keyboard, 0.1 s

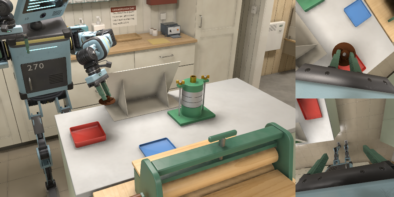R -638 397 1289, 0 100 0, -88 0 -48, 110. L -208 592 1207, 39 90 -19, -42 -1 -91, 27. Base. Camera 794, -1 45 89, 100 2 0

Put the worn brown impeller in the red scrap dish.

L> a16 f17 s6 q1 x27
